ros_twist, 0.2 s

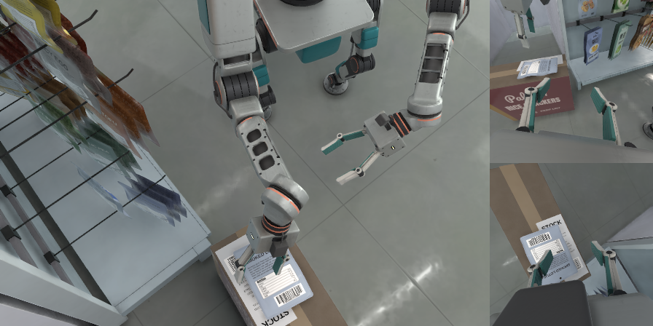R 783 -442 536, 32 -34 -89, -11 -94 32, 90. L 591 -144 512, 5 -89 -45, -95 9 -29, 95. Camera 987 -551 1798, -35 13 -93, 37 93 -1

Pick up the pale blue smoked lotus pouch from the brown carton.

right_twist: {linear: {x: 0.008, y: -0.002, z: -0.076}, angular: {x: 0.00, y: -0.03, z: 0.01}}
right_gripper: {position: 0.090}
left_twist: {linear: {x: 0.007, y: 0.000, z: -0.080}, angular: {x: 0.00, y: -0.02, z: 0.00}}
left_gripper: {position: 0.095}
